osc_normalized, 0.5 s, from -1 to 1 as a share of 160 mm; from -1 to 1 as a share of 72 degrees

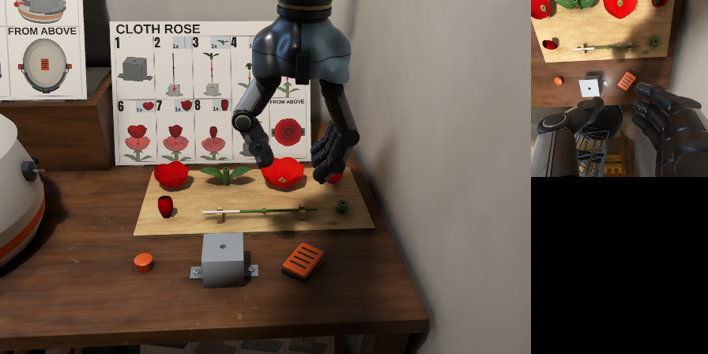R 737 -98 200, -1 1 -100, 19 -98 -1, 50, tips 0 -39 175, 30 34 178, 0 34 178, -30 34 178. Base. Camera 257 -170 482, 81 19 -55, 23 -97 1

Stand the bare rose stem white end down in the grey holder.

[0.255, 0.130, -0.132, -0.004, 0.004, -0.525, 0.32, 0.000, -0.036, 0.013, 0.000, 0.033, 0.008, 0.000, 0.033, 0.008, 0.000, 0.033, 0.008, 0.000, 0.000, 0.000]
